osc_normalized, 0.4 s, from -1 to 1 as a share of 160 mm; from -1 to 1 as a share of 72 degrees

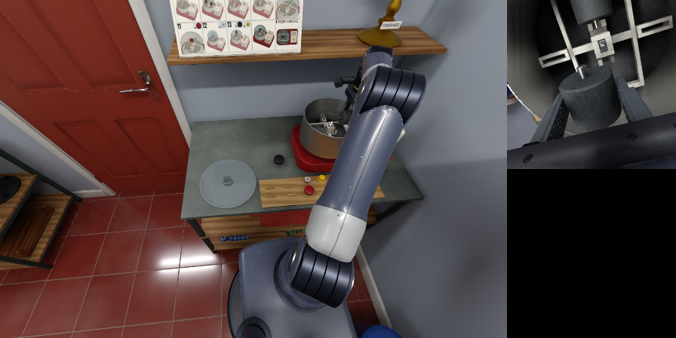R 591 -299 249, 0 1 -100, 100 -2 0, 57. Base. Camera 13 145 773, 57 -6 -82, -11 -99 0

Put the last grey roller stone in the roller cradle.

[0.155, -0.142, -0.293, 0.001, -0.004, 0.000, 0.16, 0.000, 0.000, 0.000]
